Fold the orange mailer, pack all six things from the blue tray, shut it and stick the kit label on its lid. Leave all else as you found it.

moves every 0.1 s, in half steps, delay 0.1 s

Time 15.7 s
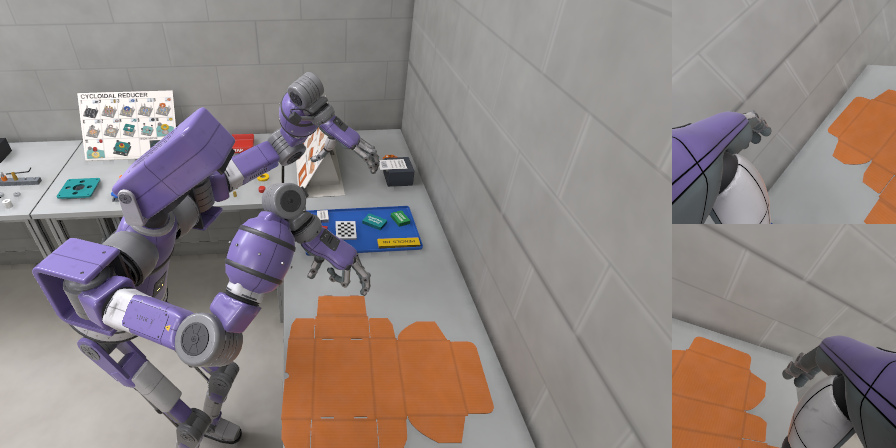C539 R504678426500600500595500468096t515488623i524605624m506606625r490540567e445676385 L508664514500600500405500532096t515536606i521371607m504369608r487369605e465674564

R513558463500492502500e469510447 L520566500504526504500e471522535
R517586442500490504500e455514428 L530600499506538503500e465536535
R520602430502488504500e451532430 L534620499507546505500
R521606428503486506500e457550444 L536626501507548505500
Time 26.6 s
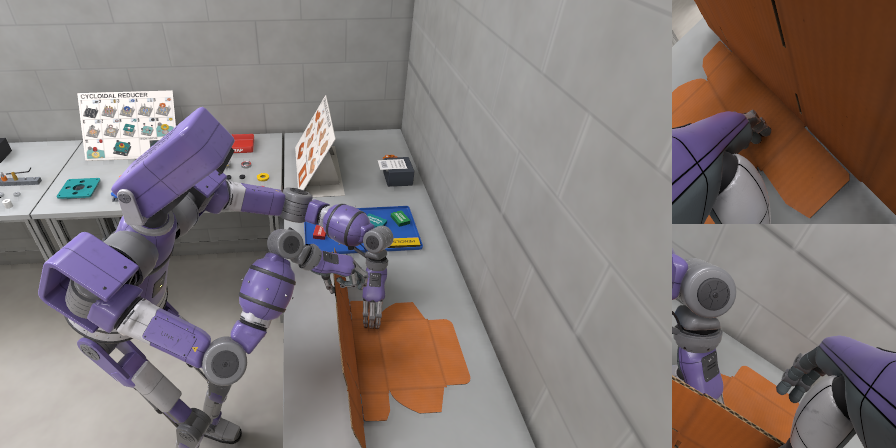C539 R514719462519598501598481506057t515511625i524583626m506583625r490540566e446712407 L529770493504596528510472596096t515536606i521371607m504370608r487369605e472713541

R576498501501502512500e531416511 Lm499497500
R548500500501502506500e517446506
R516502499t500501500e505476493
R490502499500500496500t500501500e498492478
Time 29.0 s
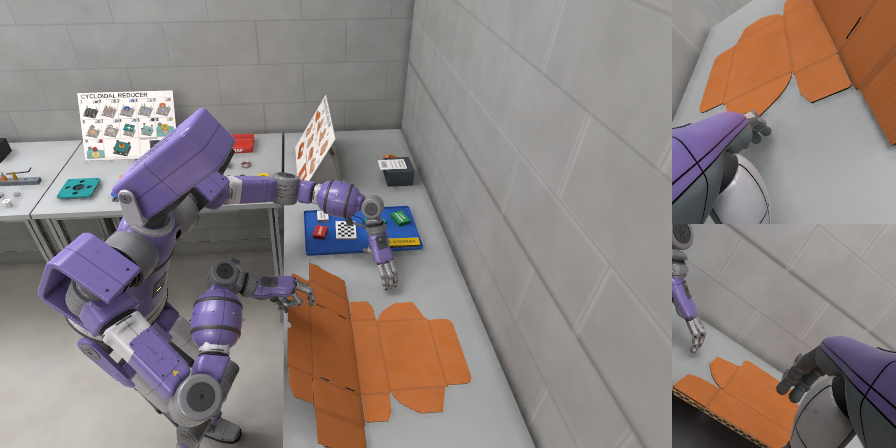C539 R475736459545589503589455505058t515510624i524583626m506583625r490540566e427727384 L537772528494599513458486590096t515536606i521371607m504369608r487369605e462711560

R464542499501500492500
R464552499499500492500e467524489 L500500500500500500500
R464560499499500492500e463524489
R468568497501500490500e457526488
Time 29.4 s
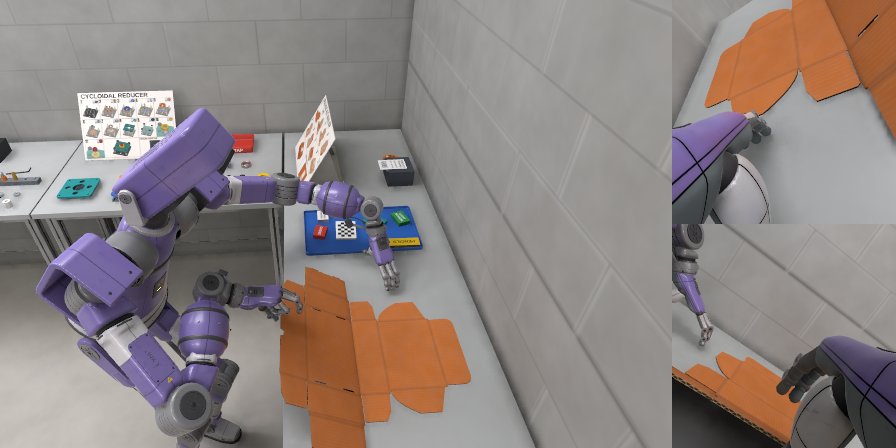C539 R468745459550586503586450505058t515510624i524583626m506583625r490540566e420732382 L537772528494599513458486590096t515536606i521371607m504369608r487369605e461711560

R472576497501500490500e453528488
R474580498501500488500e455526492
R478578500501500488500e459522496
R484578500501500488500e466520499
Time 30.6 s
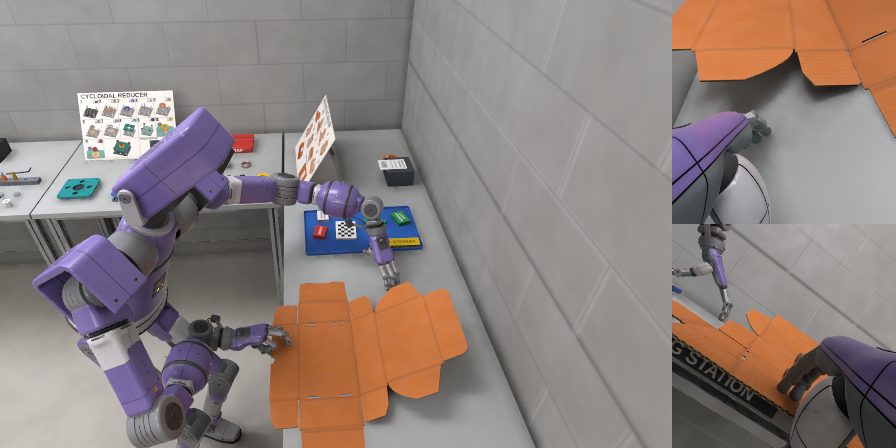C539 R461780459566575504575434504061t515510624i524585625m506586625r490540566e405742382 L537771528494599513458486590096t515536606i521371607m504369608r487369605e461711560

Ri500497500m500495501
Ri500496500m500494501
L500500496
Ri500496500m500493500 L502502476
Ri500495500m500493500 L503504451498498498500
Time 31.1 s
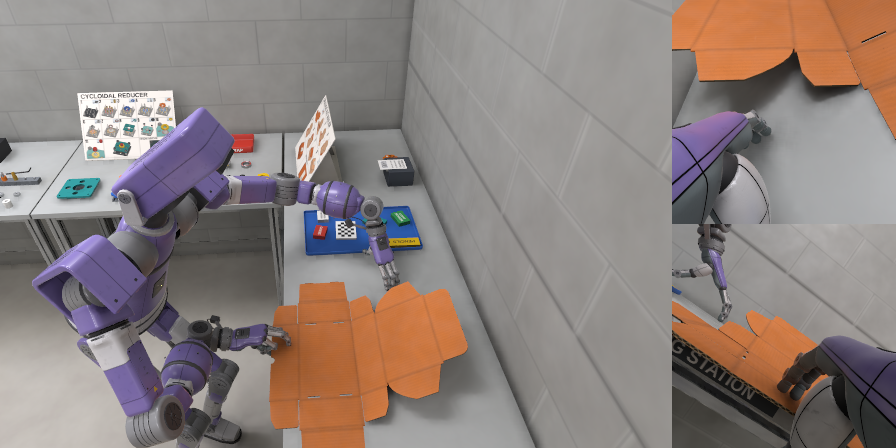C539 R461779459566575504575434504060t515510624i524585625m506586625r490540566e405742382 L536772527494599513458486590096t515536606i521371607m504369608r487369605e462711560

Rm500492500 L503504429496498498500
L501498424494500497500
Ri500495500m500491500 L492480432485506493500
L481462452477514490500
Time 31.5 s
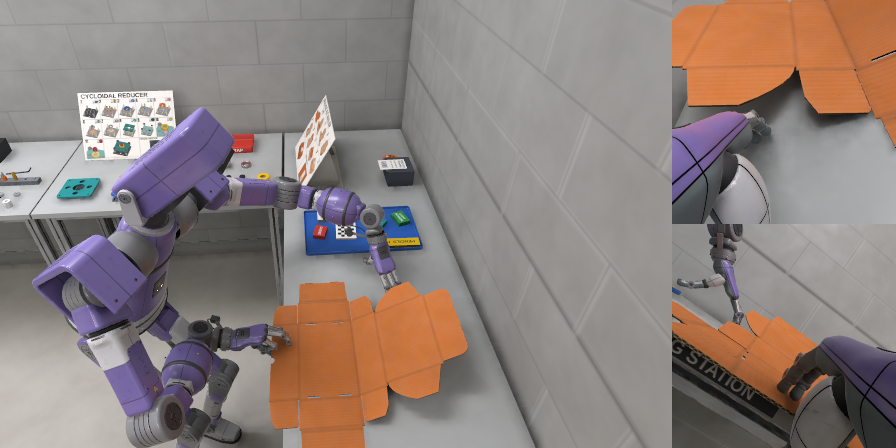C539 R461779459566575504575434504060t515510624i524584625m506586625r490540566e405742382 L537771513496600509457490590096t515536606i521371607m504370608r487369605e462713557

Ri500495500m500490500 L469450469473524490500
Ri500495500 L463448469473536490500i500499500
Rm500490500 L459464466480544496500
Ri500495500m500490500 L458484458486550499500e511502487
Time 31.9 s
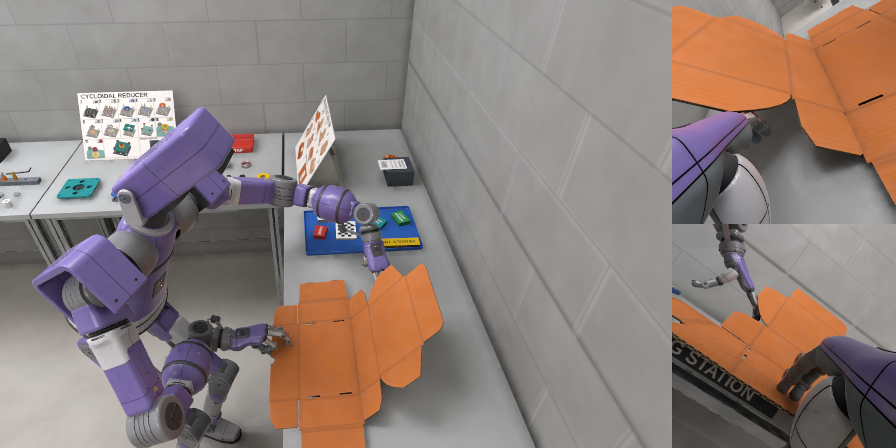C539 R461779459566575504575434504059t515510624i524583625m506585625r490540566e405742382 L530762505503600491476509597096t515536606i521371607m504370608r487369605e459713561

Rm500489500 L465504451494550501500
L471514450502546500500
L470518461508530501500
Rm500489499 L464516475512514499500
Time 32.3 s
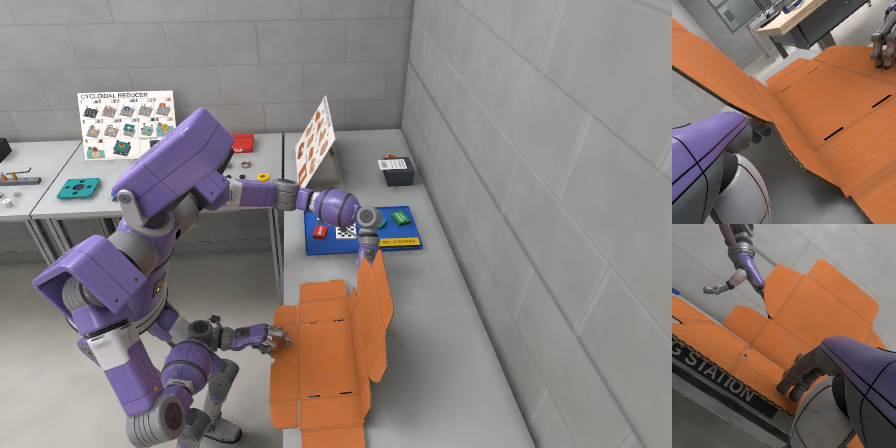C539 R461779459566575504575434504058t515510624i524583625m506584626r490540566e405742382 L523762496499599488509512599096t515536606i520370607m504370608r487369605e463715555

L455510488512500499500i502499500
Rm499489499 L447508495512492499500
Rm500488499 L443512497510488501500i504499499
L443516497508490501500
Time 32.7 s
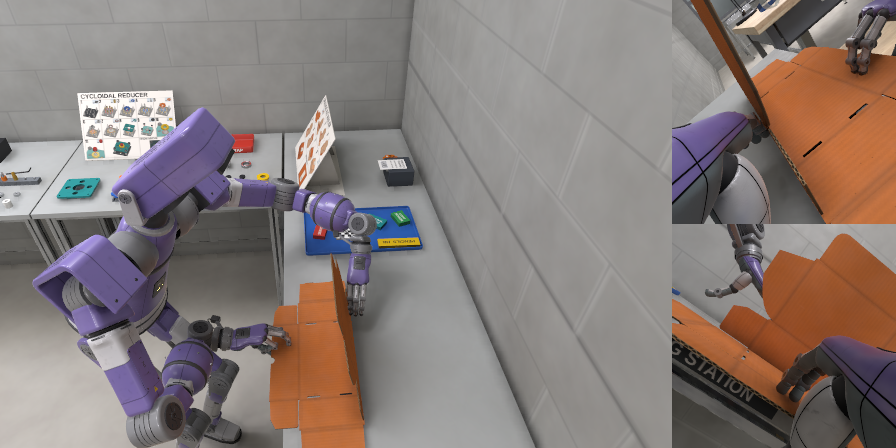C539 R461779459566575504575434504058t515510624i524583625m506584625r490540566e405742382 L514764494500600496507504600096t515536606i518371608m504370608r487369605e458714562

Rm500488499 L453518496508492499500i506498498
L464518497506494499500
L480512500i506499500
Li506500501
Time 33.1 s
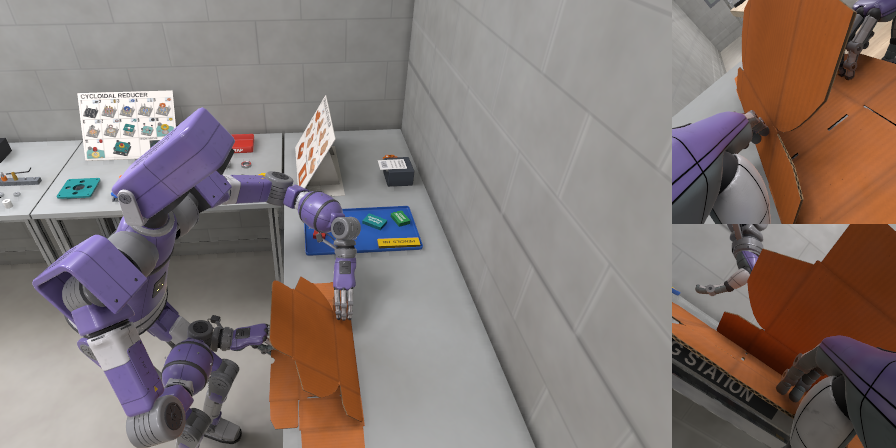C539 R461779459566575504575434504058t515510624i524582625m506584625r490540566e405742382 L506767493501600500500500600096t515536606i518369605m504370608r487369605e454713566

L506500499500504502500
Rm500487498 L518494500498508502500i508501502
L536488501496512500500i508502502
L548484501494514499500
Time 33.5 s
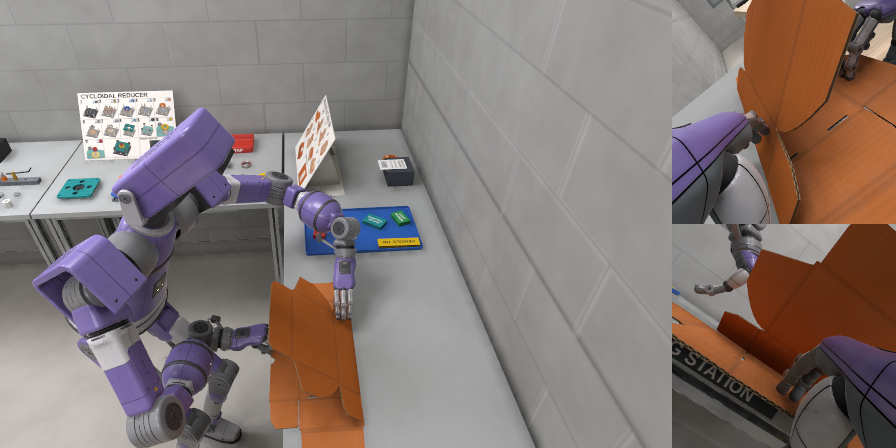C539 R461779459566575504575434504058t515510624i524582625m506584625r490540566e405742382 L508766493499600499503501600096t515536606i523369606m504370608r487369605e456714564

Ri500497499 L555488505494512499500i503502501
L553498511496508500500
L542510524500500500500i501502501
L534518537506494499500
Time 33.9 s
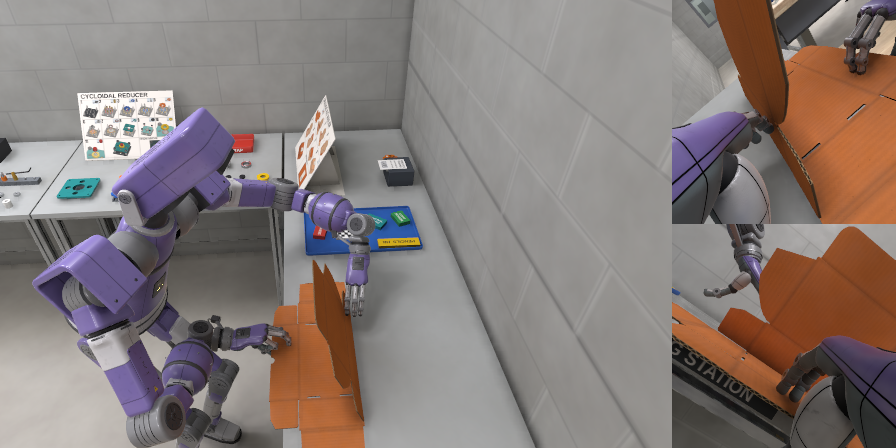C539 R461779459566575503575434504058t515510624i524582625m507584625r490540566e405742382 L518765495499600494510506599096t515536606i526370607m504370608r487369605e461716557

Rm499486498 L525522548510490499500i500501500
Ri499498500 L519520550514490499500i499501500
Ri499498501m499486499 L511514555516490499500i498500500e494482519
L503506556518490498500i498500500
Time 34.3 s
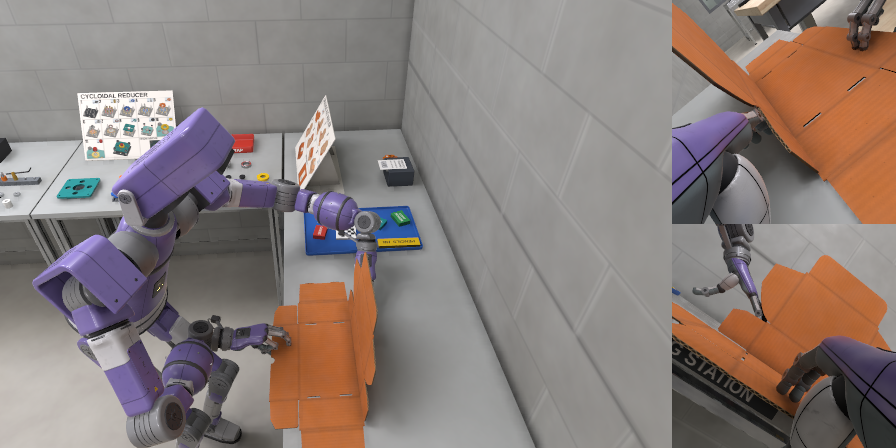C539 R461779459566575504575434504058t515510624i523582625m506584625r490540566e405742382 L523769505500600502503498600096t515536606i525372607m504370608r487369605e461714559

R498516498i500498501 L493504551518490498500i497499500
Rm500486498 L484510544516494500500i497499500
R500516498 L471514529510496501500
L457514510i498500500
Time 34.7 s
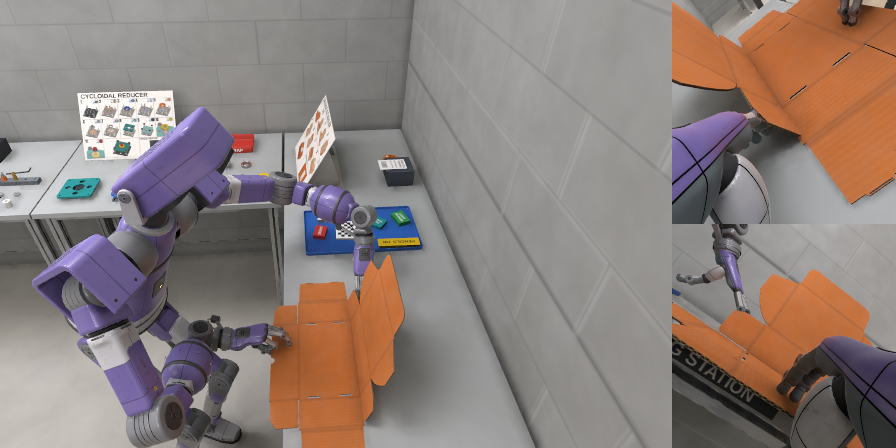C539 R461779459566575504575433504058t515510624i523582626m506584626r490540566e405742382 L521770515500599513497487599096t515536606i521370607m504370608r487369605e457711564

L443508497
Ri501499500m500485498 L441500489i500500499
L446494481
L451490470i501499499
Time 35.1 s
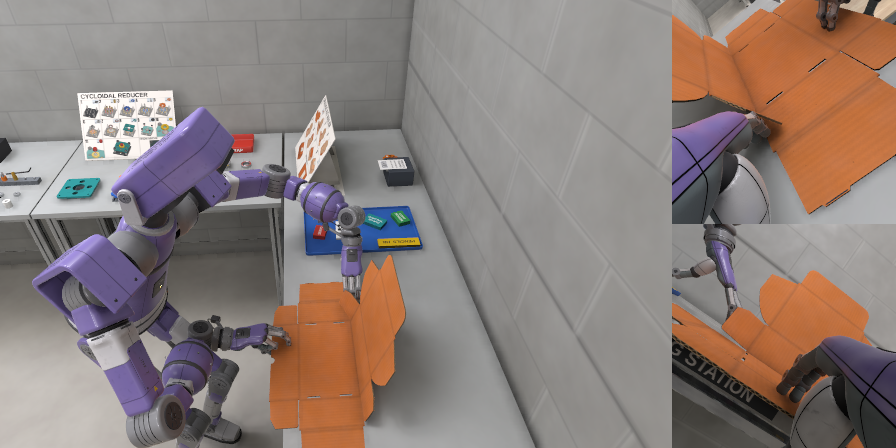C539 R461779459567575504574433504058t515510624i524582626m506584625r490540566e405742382 L509771515500599514496486599096t515536606i519371607m504370608r487369605e451708571

L456488462498500500500i502499500
Ri500499499 L463488453496500500500
L475494448494500501500
L482498441490502501500
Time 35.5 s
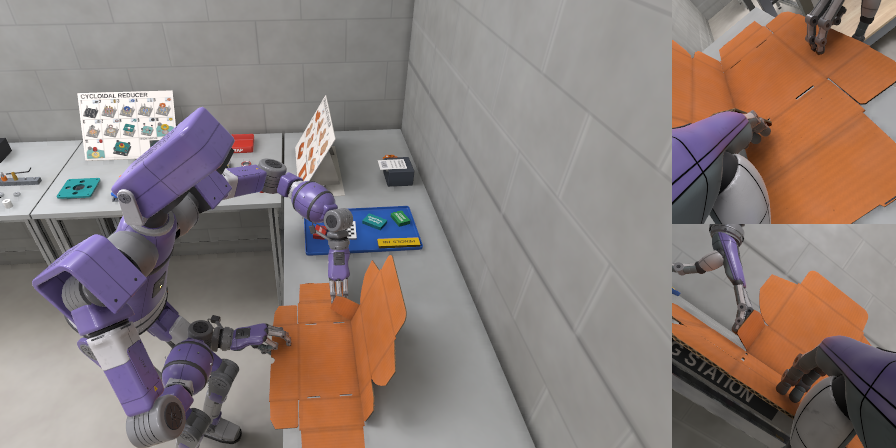C539 R461779459567575504574433504058t515510624i524582625m506584625r490540566e405742382 L501769506500599513496487599096t515536606i521370607m504370609r487369605e450708573

Rm500485497 L495504442
L507504441
L523504444e532524461
Ri500500501 L532502451
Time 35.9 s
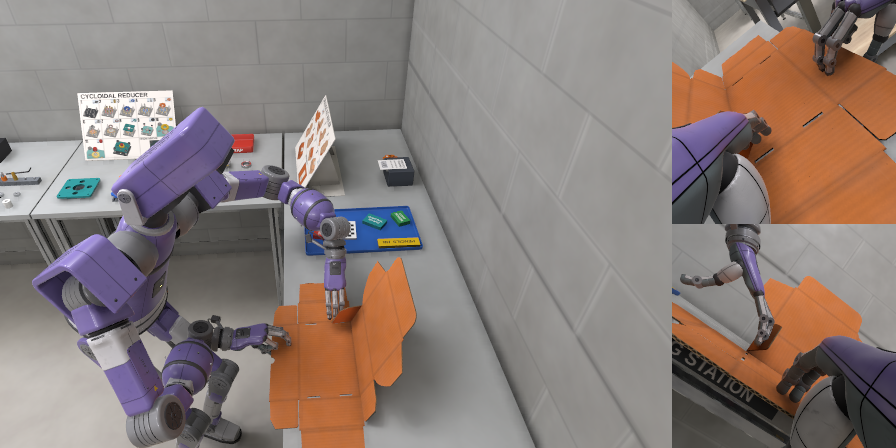C539 R461779459567575503574433504058t515510624i524582625m506584625r490540566e405742382 L500769494499600509497491600096t515536606i521370607m504370608r488370605e454713566

Rm500484498 L537500464r500499499
L534500481
L521502492
Lr499499499
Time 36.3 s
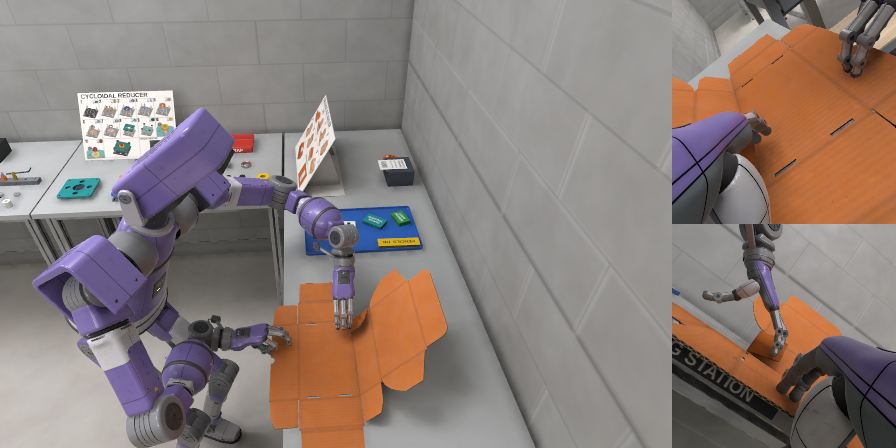C539 R461779459566575504575433504058t515510624i524583626m506584625r490540566e405742382 L507769488499600509497491600096t515536606i521370607m504370608r488369605e459716560

L492504503500502500500
L482506506502504500500
L474512506502506500500
Rm500483498 L472516507502506500500
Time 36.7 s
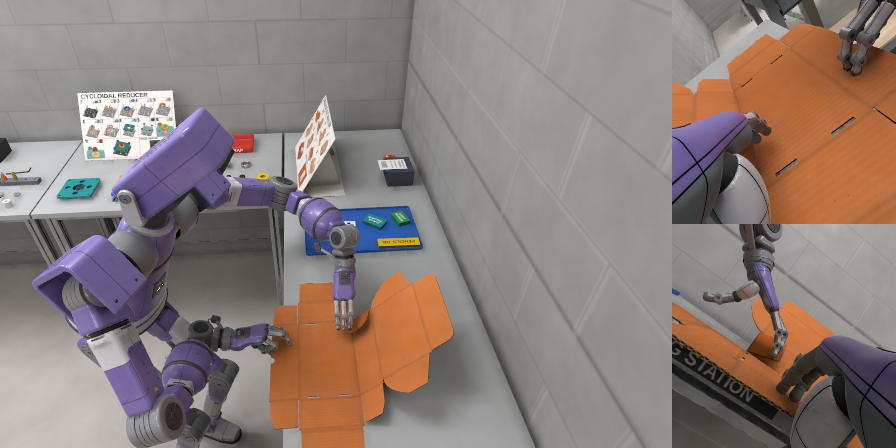C539 R461779459566575504575433504058t515510624i524583626m506584625r490540566e405742382 L505770488500600510499490600096t515536606i521370607m504370608r488369604e457715562

L481524508502504500500
Ri499499500 L487532507
L492532505r499500501
L496528502
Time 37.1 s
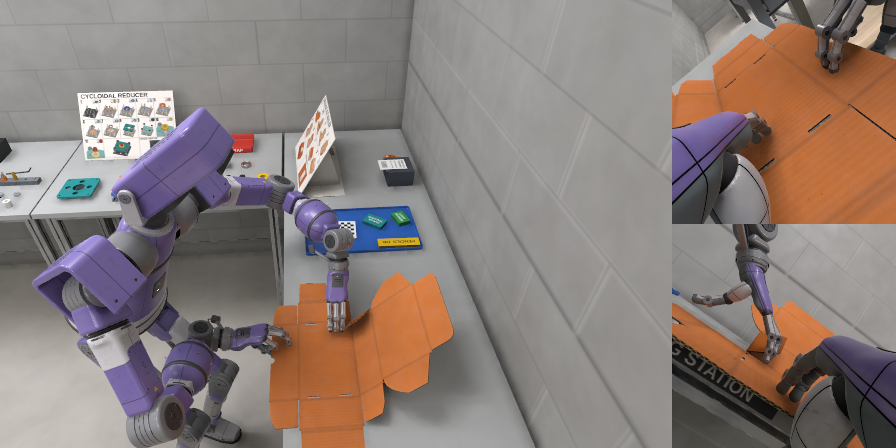C539 R461779459567575504574433504058t515510624i524583626m506584625r490540566e405742382 L501775490501599510501490599096t515536606i521370607m504369607r488369604e455716563

L496524502
Rm500483497 Lr500501500
Lm500501503r500501500
Ri500499499 Lm500502504
